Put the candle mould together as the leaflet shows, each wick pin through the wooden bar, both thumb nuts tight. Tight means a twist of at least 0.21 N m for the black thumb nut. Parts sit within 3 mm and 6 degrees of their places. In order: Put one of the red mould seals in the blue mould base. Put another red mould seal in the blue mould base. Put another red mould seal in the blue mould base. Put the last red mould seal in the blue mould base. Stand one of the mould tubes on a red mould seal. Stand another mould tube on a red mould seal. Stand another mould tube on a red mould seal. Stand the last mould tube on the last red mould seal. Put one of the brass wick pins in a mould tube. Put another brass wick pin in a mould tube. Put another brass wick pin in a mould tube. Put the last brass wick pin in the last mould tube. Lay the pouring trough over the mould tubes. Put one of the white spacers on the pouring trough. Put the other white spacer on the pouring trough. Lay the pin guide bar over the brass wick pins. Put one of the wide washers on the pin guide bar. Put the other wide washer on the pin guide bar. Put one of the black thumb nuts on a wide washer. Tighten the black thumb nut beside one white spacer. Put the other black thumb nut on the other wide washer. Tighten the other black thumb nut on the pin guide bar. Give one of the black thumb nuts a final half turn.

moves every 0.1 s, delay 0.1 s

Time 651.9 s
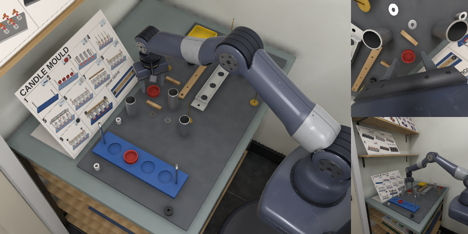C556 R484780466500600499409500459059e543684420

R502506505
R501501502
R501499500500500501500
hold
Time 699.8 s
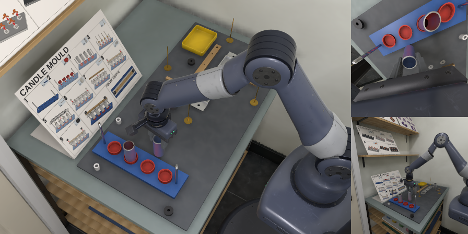C556 R490767399500600500420500559035e552652385

R482499478499492501500
R490499486499495500500
R496499494500498500500
hold
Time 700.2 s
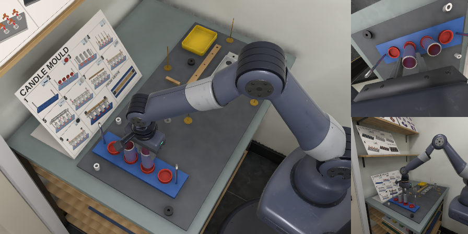C556 R483767390500600499414501551035e547655380

hold
hold
R501502500
R501504500
R501505500
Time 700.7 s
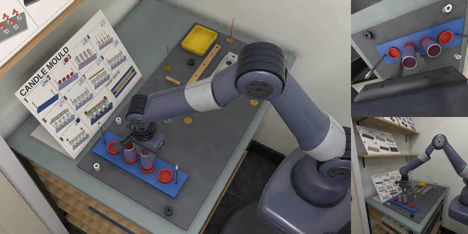C556 R483767390500600500414500551035e547655379

R501505501
R501505501
R501505501
R501505500
